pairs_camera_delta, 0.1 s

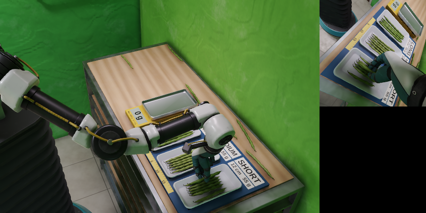R 148 233 1119, 17 93 31, -41 -22 88, 7, tips 14 36 125, 24 58 126, 6 57 126, -10 40 63, -21 39 57. Base. Camera 966, 0 -76 -65

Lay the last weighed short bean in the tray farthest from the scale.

position x=+11 y=+20 z=-13 rotation rx=+0.1 ry=-0.8 rz=-0.7 grip=-7 thumb thumb_x=+0 thumb_y=+5 thumb_z=-2 index index_x=-1 index_y=-1 index_z=-1 middle middle_x=+1 middle_y=-3 middle_z=-1 ring ring_x=+0 ring_y=+0 ring_z=+0 little little_x=+1 little_y=+0 little_z=+1 | base forward=+0 left=+0 turn_left=+0.0
